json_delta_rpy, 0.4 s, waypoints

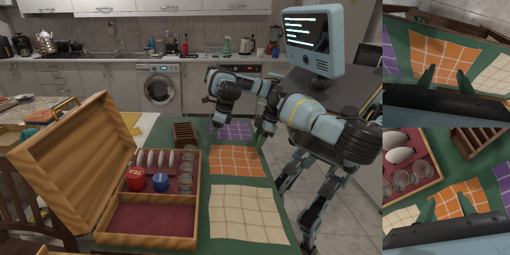R 539 -191 933, 18 -19 -97, -76 -65 -1, 54. L 394 -79 897, 24 -18 -95, 61 79 0, 52. Base. Camera 1048 425 1386, -48 -75 -46, -84 55 -1

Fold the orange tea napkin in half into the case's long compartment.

{"right": {"position": {"x": -5.5, "y": 2.3, "z": -84.4}, "rotation": {"roll": -2.6, "pitch": -1.8, "yaw": 11.7}, "grip": 0.46}, "left": {"position": {"x": -0.8, "y": -0.5, "z": -50.9}}, "base": {"forward": 0.2, "left": 0.1, "turn_left": 0.0}}
